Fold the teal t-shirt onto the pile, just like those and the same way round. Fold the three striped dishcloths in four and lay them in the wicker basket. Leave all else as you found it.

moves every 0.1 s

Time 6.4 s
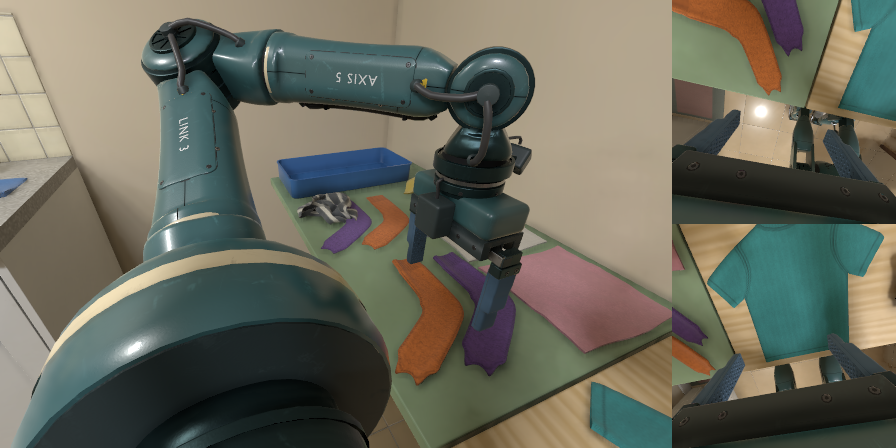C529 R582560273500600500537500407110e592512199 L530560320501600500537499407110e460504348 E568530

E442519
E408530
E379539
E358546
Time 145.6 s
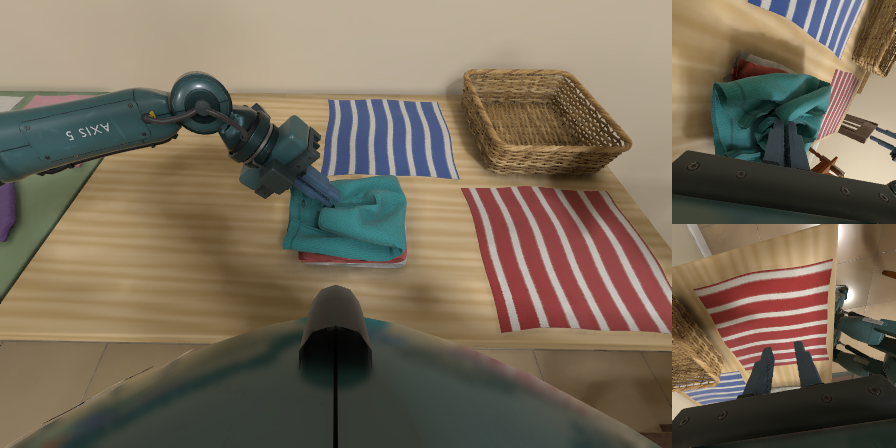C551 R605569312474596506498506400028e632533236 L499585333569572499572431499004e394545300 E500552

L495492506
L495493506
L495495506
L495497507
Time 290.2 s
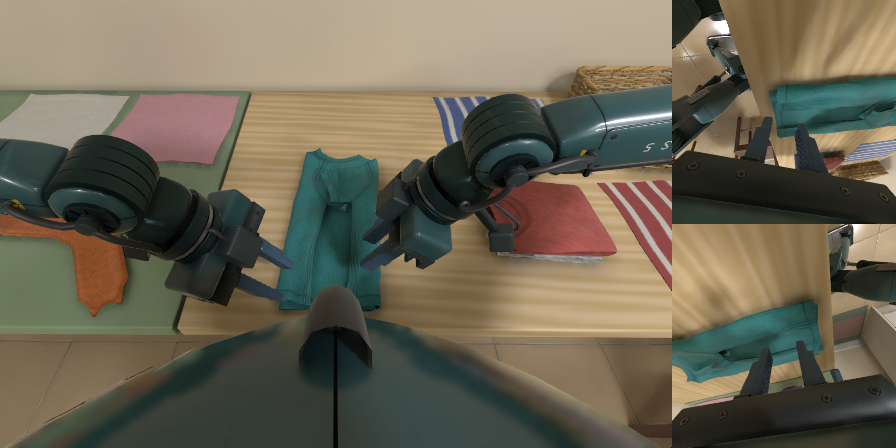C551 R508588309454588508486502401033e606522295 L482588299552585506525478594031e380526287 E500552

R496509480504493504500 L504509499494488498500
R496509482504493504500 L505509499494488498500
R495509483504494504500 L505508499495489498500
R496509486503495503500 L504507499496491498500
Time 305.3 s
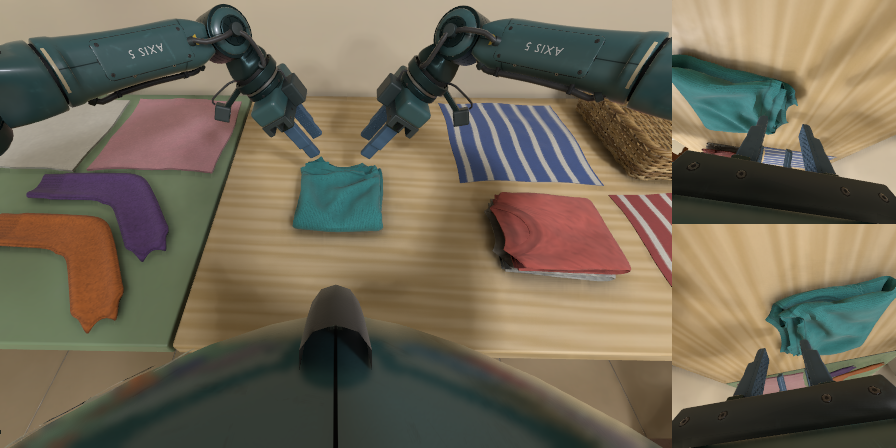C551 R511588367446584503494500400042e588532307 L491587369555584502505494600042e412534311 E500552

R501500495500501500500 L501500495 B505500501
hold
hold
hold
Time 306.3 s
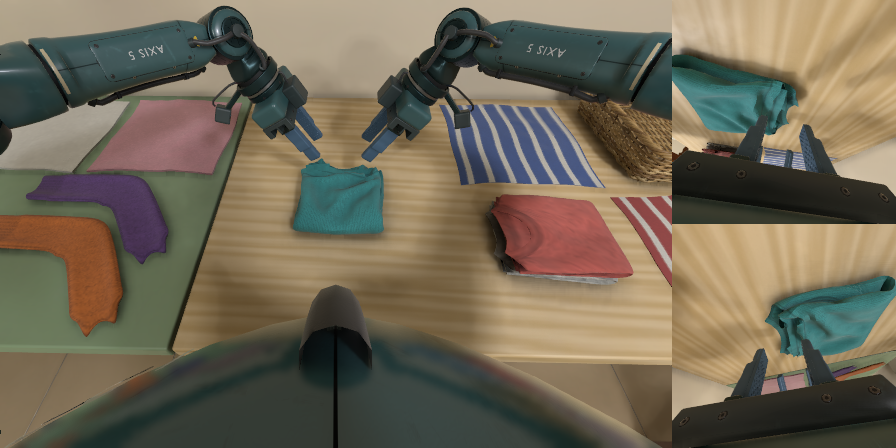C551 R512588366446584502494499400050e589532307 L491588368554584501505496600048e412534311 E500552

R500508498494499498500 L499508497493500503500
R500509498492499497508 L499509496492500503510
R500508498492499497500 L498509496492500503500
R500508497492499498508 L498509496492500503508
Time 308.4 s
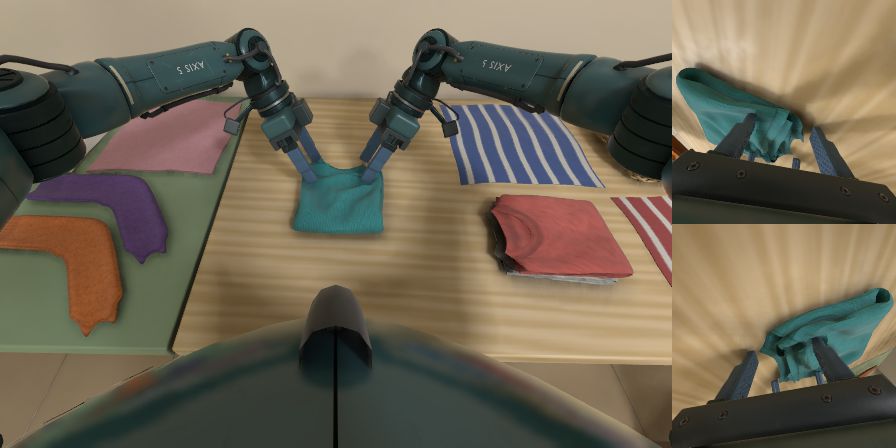C551 R512599365453586480495475403068e576538312 L490600366545587479504521598068e425540315 E500552

R500502502 L500502502
R500502503500500500496 L500501502500500500496
L500501502
R500500502 L500501502
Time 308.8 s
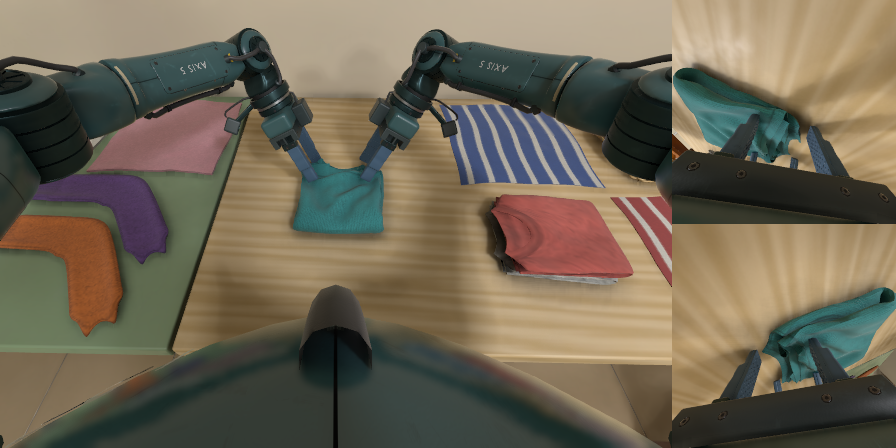C551 R512600366453586480495475403064e575539312 L490600367545587479504521598064e426540315 E500552

hold
hold
L500501501
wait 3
R500501500
R500503499 L501503501
R500505499
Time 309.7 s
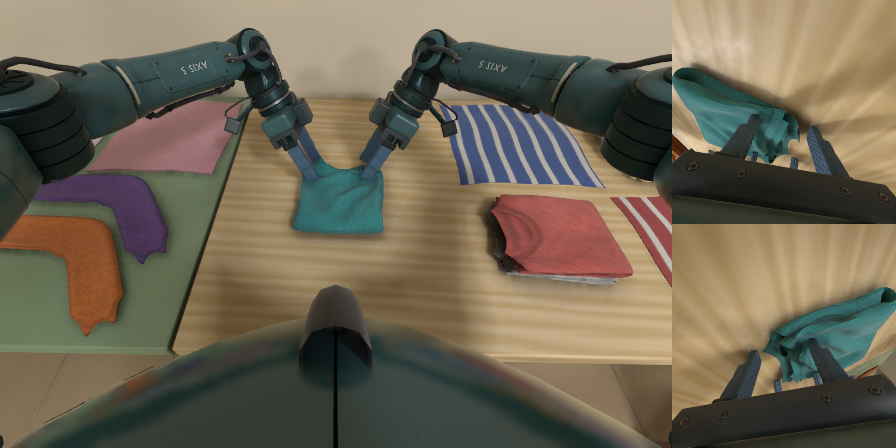C551 R512600366453586481495476403064e575539313 L490600367545587479504521598063e427541315 E500552

R500506498500500500500 L500504501
hold
hold
R500505499
hold
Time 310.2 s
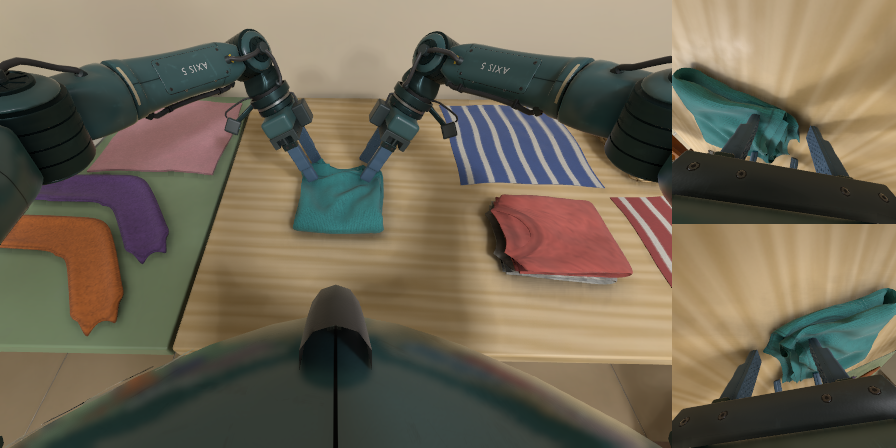C551 R512600366452586482495477403063e575539313 L490600367545587480504521598063e427541315 E500552

L501503501
hold
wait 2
R500505498499500500496 L500503500500501500496
R500505498500499500500 L500504499
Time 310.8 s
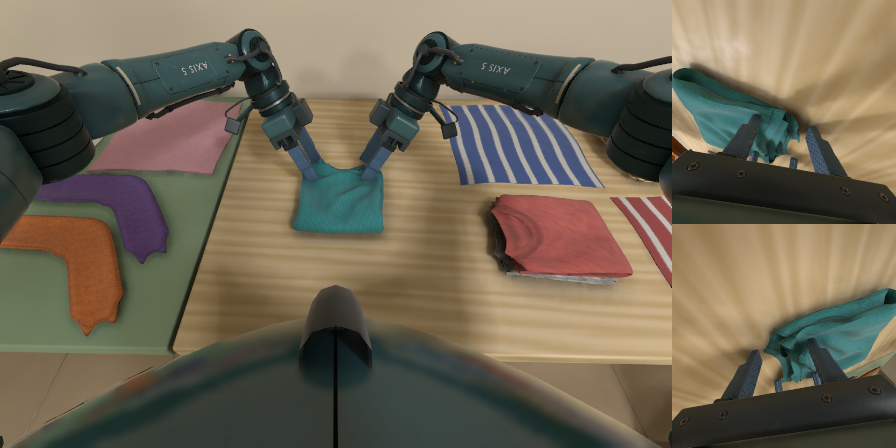C551 R512600366452586483495478403060e576539312 L490600367545587480505520598059e427541315 E500552

R500505496500499499494 L501503498499500499495
R500504495499500499500 L501503497498500500500
R499503494497500500495 L501503495497500500495
R499503495496500500500 L501503494497501500500
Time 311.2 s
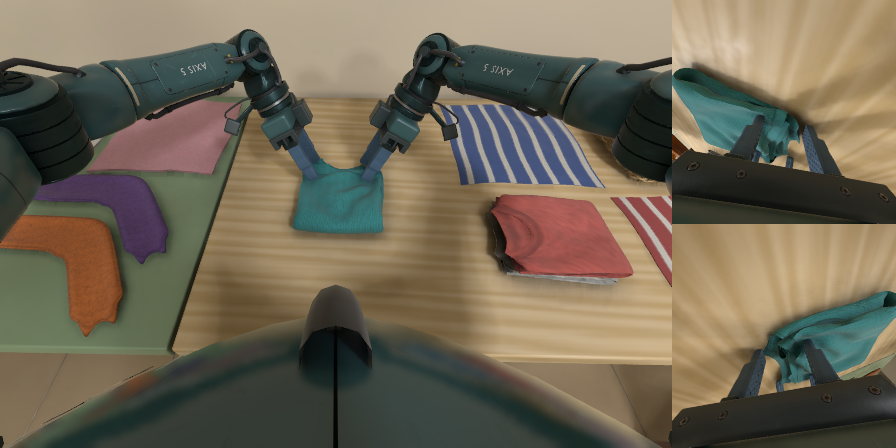C551 R512600365453586483495478403051e577539312 L490600367546587479504521598051e426541315 E500552

R499503495496499500496 L500502495497501500495
R499503494496499500500 L501502495496501500500
R499503494496500500493 L501502495496500500494
R499503494495500500500 L501503494496500500500
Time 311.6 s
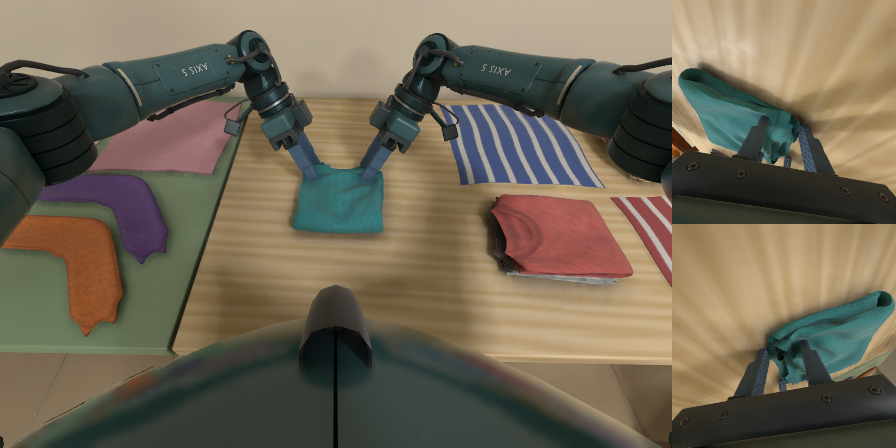C551 R512600364452586480495474403041e576539312 L490600365545586476505525597041e427541315 E500552

R499503495495500500496 L500502495496500500496
R499503495495499500500 L501502495495501500500
R499503495495499499495 L501502495495501500495
R499503494495499499500 L501502494495500500500
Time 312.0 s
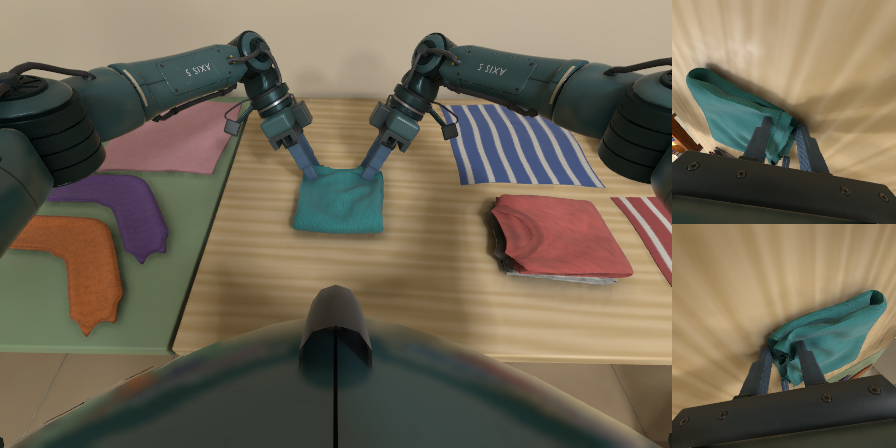C551 R512600363453585475496469405033e574540312 L489600364545584472505529595033e429542315 E500552

R499502495495500500495 L501502495495500500496
R499502495494500500500 L500502495494501500500
R499502496495500500500 L501502496495501500500
L501502497
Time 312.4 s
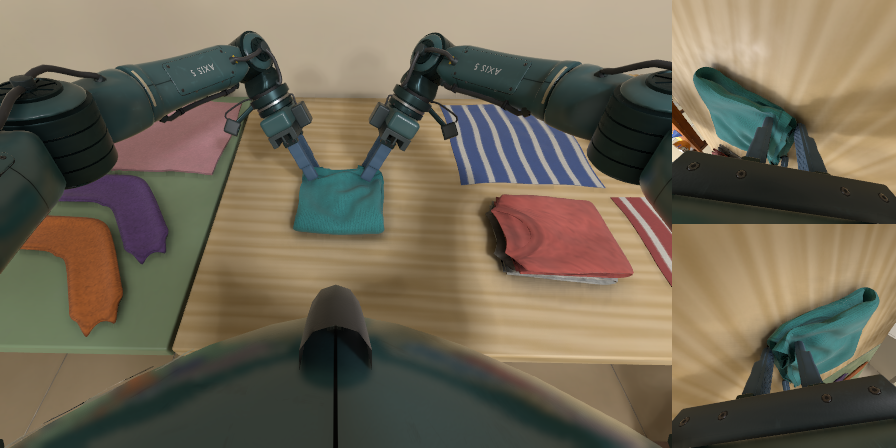C551 R512600362453583470495464407029e572540313 L489600363545583467505535594029e431543315 E500552

hold
hold
R499503497497499500496 L501502497497500500495
R499503496495499500500 L501502495495500500500
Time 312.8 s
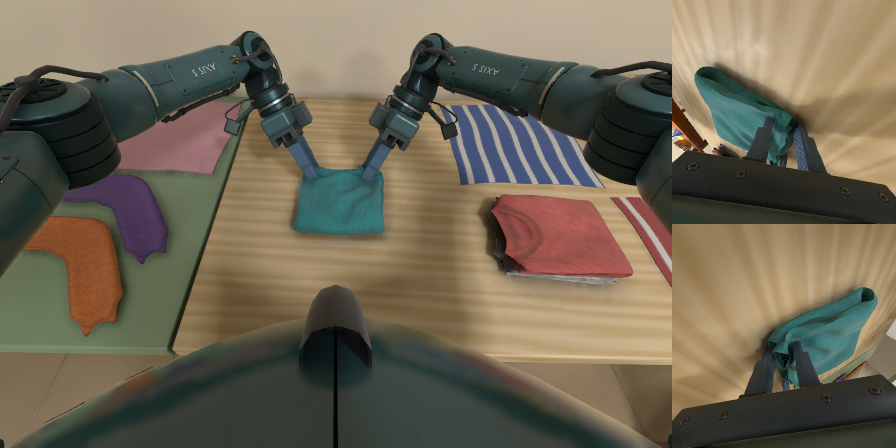C551 R512600362453582469496462407025e571541313 L489600363545582465505536593025e432543315 E500552

R499502496494500500495 L501503495495500500490
R499502495494500500500 L500502496
R499502496496500500496 L500502497499501500497
R499503496 L500502496
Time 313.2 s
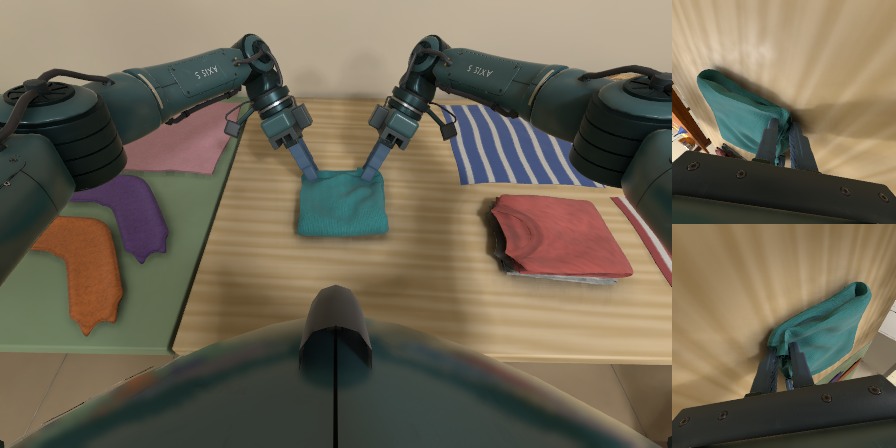C551 R511600361453580464496457410017e569542314 L489601362545581463505539592016e433544315 E500552

R499503497499500500495 L500502497500500500496
R499503497 L500502497
R500502497500500500496 L500502497499500500496
R500503497 L500502497
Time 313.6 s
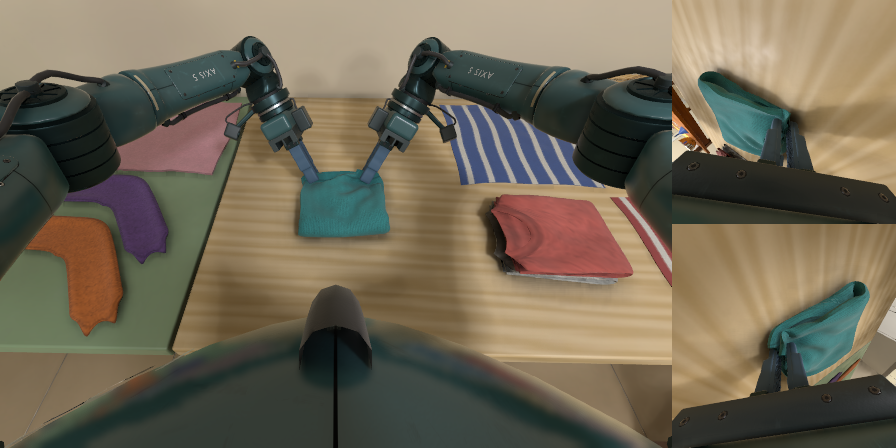C551 R511601359453580464496457410009e570542313 L490601361545581463505540592009e432544315 E500552

R500502498500500500497 L500502498500500501497
R500503498
L499503499
hold
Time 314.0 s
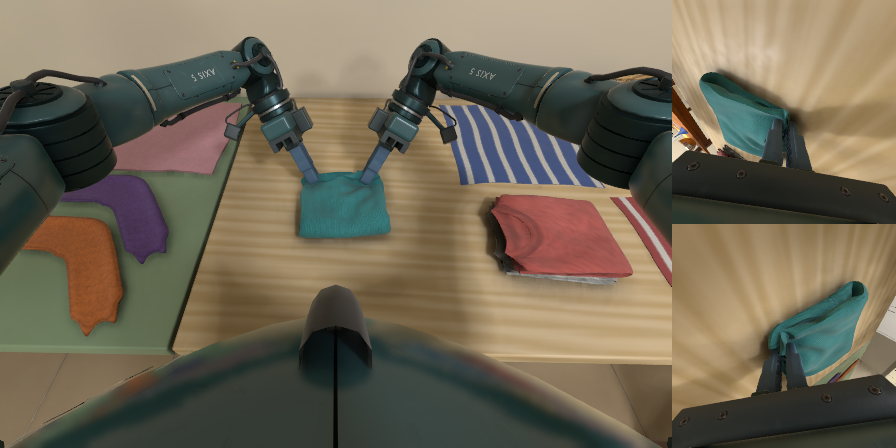C551 R511601359452580463496456410007e571542313 L490601360545581463505539592007e431544315 E500552

L499503500500500500500
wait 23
R500504500
hold
hold
R501503500
hold
hold
hold
hold
hold
hold
hold
hold
hold
R500504500
hold
hold
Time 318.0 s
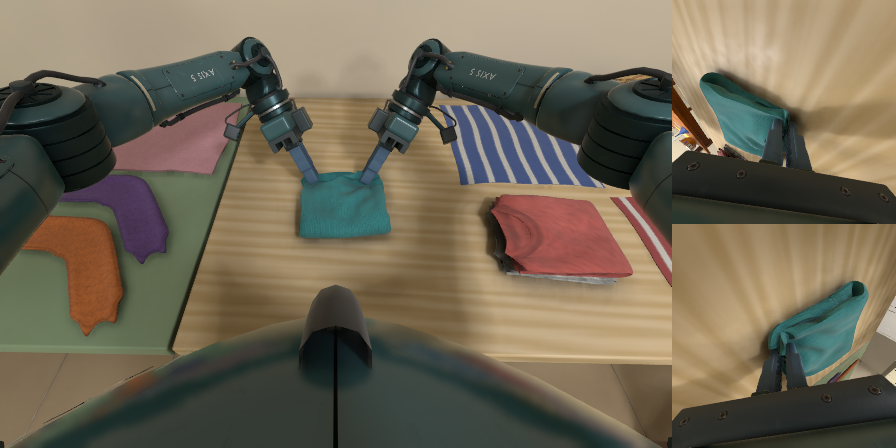C551 R511601359452580463496456410007e571542313 L490601360545581462505540592007e430544315 E500552

hold
R501503500
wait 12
R500500500501500500500 L499499500
R500495499502501500500 L499494499501501501500
R500489497504502500500 L500488497502501502500
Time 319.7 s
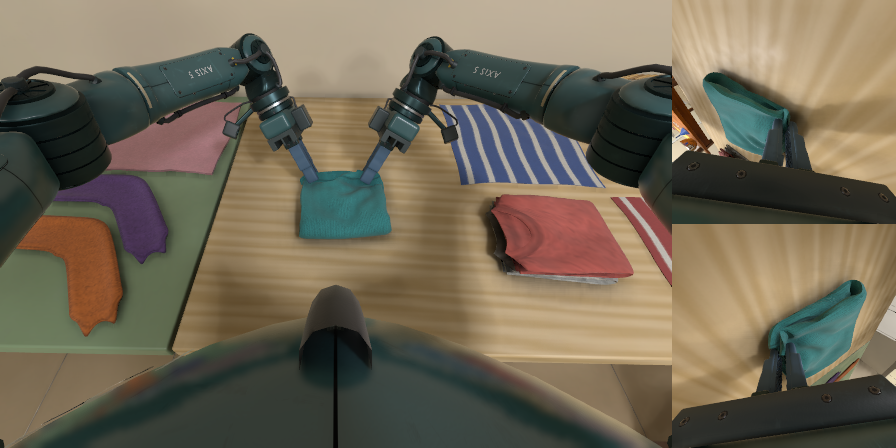C551 R511599358452580465495458409007e572541313 L489599359544581463506539592006e430543315 E500552

R500483496506502500500 L500483495502501502500
R501479494506502500500 L500479493504501501500
R500477492507501500500 L499478492506500500500
R500477489507500500500 L499477490507500500500
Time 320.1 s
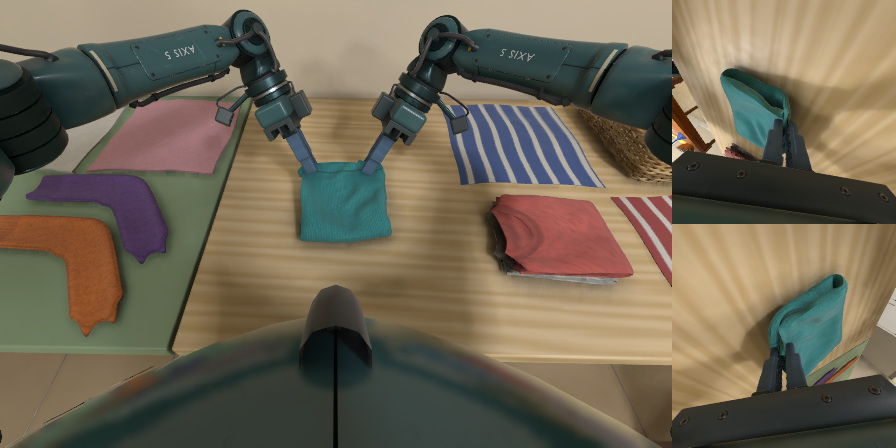C551 R511591355452584474493467406007e582535310 L489591356543584468506533594006e422537314 E500552

R500478487507500500500 L500478488506500500500
R500479486507500500500 L500478486507500500500
R500479485507500500500 L500479485507500500500
R499480485507500500500 L500480485507501499500
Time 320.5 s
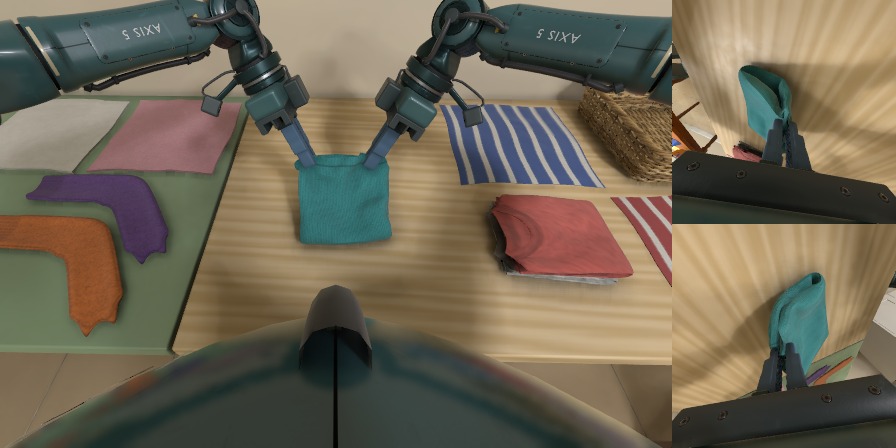C551 R511582349452586483493477403007e591529306 L489581350543587477506523597006e412531311 E500552

R500480485506501499500 L500480486507501499500
R500481484506501499500 L500480485506501500500
R500481483506501500500 L500481484506502500500
R500482482507501500500e513484489 L500482483507502500500
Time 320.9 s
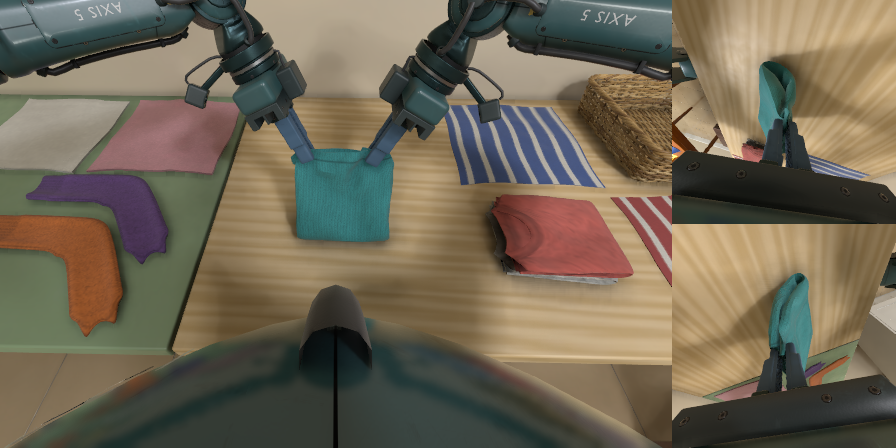C551 R511573342452588492491487401007e597523302 L489573343544589484508513599006e405526308 E500552

R499482483506502500500 L500483484506502499500
R499482483505504499500 L500482486505504499500
R500483483505505499500 L500482488505506499500e495488495
R500483484504506500500 L501482489504507499500
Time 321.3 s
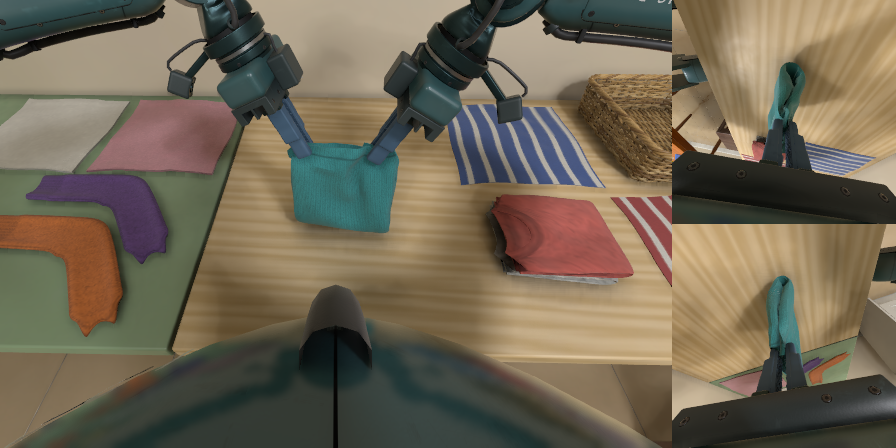C551 R511566334453588503486495401007e602516297 L489565337544589489514505599006e401521305 E500552

R499483484503508500500 L501483490503508500500
R499484486503508499500 L501485492503508500500
R499486487503507499500 L501487493503507499500
R499490490502505500500 L500490495502505499500
